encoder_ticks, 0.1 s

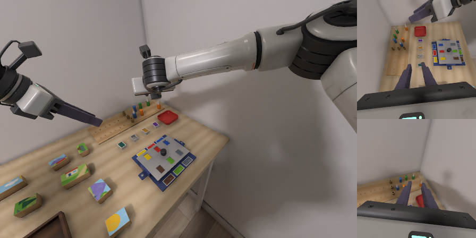R joints 116 12 -115 87 -121 57 87, 675 -13 1016, 82 7 -57, 9 -100 0, 34. L joints 131 55 -121 107 -66 53 -3, 527 179 1014, 39 -42 -82, -74 -67 0, 34. Torso joints 287. Base. Head -12 38. Camera 154 -17 1269, 77 -16 -61, -21 -98 0
3365,2189,743,3043,669,2697,3034,34,3539,2677,671,3263,1297,2648,2009,34,287,0,0,2048,1912,2480

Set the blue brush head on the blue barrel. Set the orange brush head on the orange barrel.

3319,2190,726,3006,629,2662,3034,31,3482,2628,684,3194,1303,2614,1981,31,287,0,0,2048,1912,2480
